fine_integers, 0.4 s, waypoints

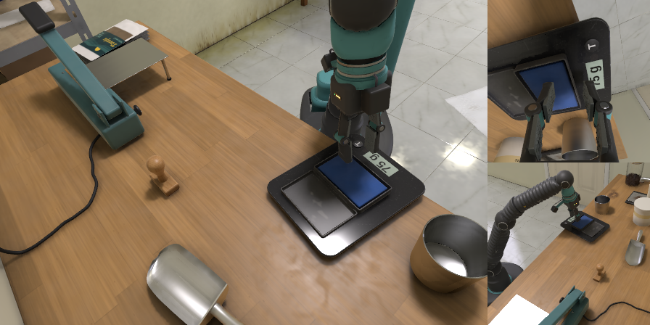R 595 -100 966, 19 11 -98, -39 92 3, 37. Camera 955 -225 1376, -63 -12 -77, -6 99 -11
59490,-9993,96609,-5754,28729,1037,3682

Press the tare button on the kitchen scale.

55634,-8931,96139,-2591,30448,85,0
